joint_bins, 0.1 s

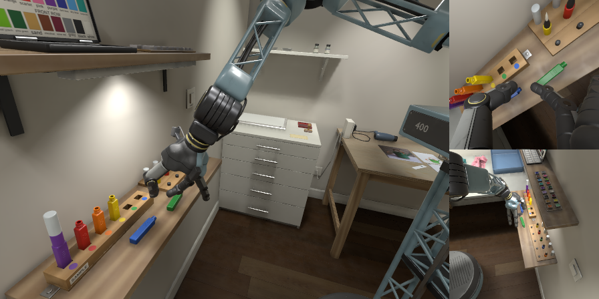R joints 43 66 50 112 60 -44 55, 783 -74 77, 48 -13 -87, -77 -55 -34, 25, tips 0 -25 176, 30 124 157, 0 23 178, -30 124 158. Torso joints 691. Base. Camera 646 447 443, -3 -91 -41, -100 0 7

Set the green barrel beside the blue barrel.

135 130 131 123 154 135 114 43 128 128 128 128 128 128 128 128 128 128 128 128 128 128 128 128
